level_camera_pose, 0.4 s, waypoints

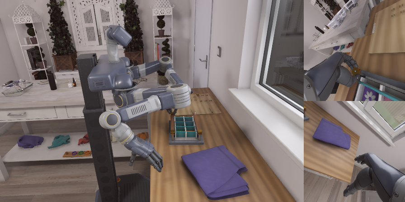R -56 553 649, 0 100 0, 99 0 -14, 96, tips 15 -12 123, 21 106 124, 4 106 125, -13 107 122, -28 104 102. L 109 664 1308, -3 100 3, 63 4 -77, 18, tips 15 -30 123, 24 -63 125, 6 -64 125, -10 -42 56, -22 -41 51. Base. Camera 755, -2 40 92, 100 5 0
R486638412500600500599500486096t500500500i500500500m500500500r500500500l500500500 L527666577497600503563504423018t500500500i500500500m500500500r500500500l500500500 B500500500

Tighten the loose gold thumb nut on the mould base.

L527665577497600503583504445022t500503500i500498500m499498500l501500500
